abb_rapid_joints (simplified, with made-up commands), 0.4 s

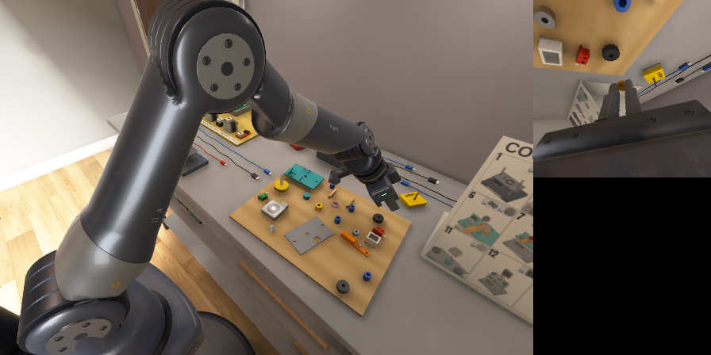R joints 23 45 76 -41 32 -116, 607 -312 74, 34 -52 -78, 83 56 -1, 12. Torso joints 438. Base. Camera 99 -297 522, 60 44 -67, 59 -81 0
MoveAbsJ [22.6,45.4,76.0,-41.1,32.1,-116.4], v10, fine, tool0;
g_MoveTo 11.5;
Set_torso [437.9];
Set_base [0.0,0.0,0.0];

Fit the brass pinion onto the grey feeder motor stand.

MoveAbsJ [20.8,41.9,75.9,-22.5,47.7,-122.3], v200, fine, tool0;
g_MoveTo 0.0;
Set_base [0.0,-0.1,0.0];
